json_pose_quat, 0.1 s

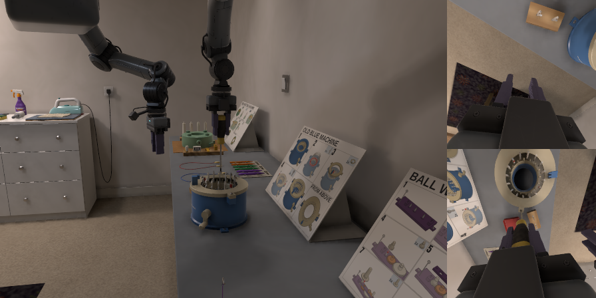R 486 53 270, -1 0 -100, -97 23 1, 30. L 311 214 191, 0 -1 -100, 0 -100 1, 36. Base. Camera -47 -936 473, 47 85 -23, 88 -48 1
{"right": {"position": [0.486, 0.053, 0.270], "rotation": [0.003, 0.620, -0.785, -0.002], "gripper": 0.030}, "left": {"position": [0.311, 0.214, 0.191], "rotation": [0.003, 1.000, 0.000, 0.002], "gripper": 0.036}, "base": [0.000, 0.000, 0.000]}

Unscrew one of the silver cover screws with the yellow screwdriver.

{"right": {"position": [0.485, 0.052, 0.267], "rotation": [-0.003, 0.786, -0.619, -0.003], "gripper": 0.000}}
